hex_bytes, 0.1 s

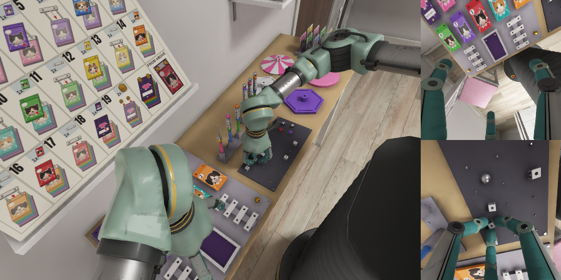R 63 683 432, 0 100 0, 10 0 -99, 15, tips 0 -15 146, 14 8 146, -13 8 147. L -91 443 109, 0 100 0, 60 0 80, 142, tips 0 82 147, 71 -41 147, -71 -41 147. Camera 699, -11 79 61, 99 14 0

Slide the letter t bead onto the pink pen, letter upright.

800800800800800800F1F8008228057E37F180281B7F4807800800800800800800000800800800800800800800800800
